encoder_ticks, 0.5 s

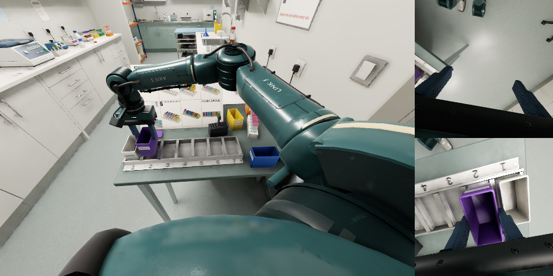R joints 99 17 -105 73 -78 80 -95, 540 -69 104, 1 1 -100, 51 86 1, 49. L joints -24 129 48 119 129 -86 52, 346 233 282, 0 0 -100, 0 100 0, 110. Torso joints 447. Base. Head -34 45. Camera 97 -46 468, 59 -40 -70, -57 -82 0
3176,2239,854,2881,1159,2964,967,49,1773,3520,2591,3400,3514,1065,2638,110,447,0,0,2048,1656,2555

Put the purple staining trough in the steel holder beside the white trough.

3172,2239,835,2886,1166,2948,961,44,1773,3519,2591,3400,3513,1065,2638,110,447,0,0,2048,1657,2555
